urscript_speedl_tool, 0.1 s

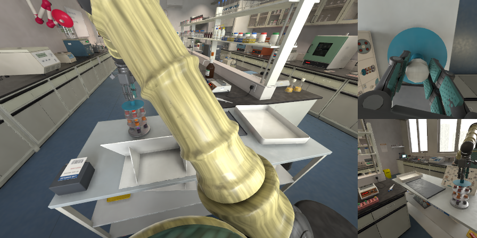R -299 322 686, 0 100 0, 11 0 99, 37. Base. Head -37 36. Camera 608, 0 59 81, 100 0 0

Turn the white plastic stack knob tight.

speedl(in_tool([0.000, 0.000, 0.000, 0.00, 0.02, -0.01]), a=5)
rq_move(137)
set_base([0.000, 0.000, 0.00])
set_head([0.00, 0.00])
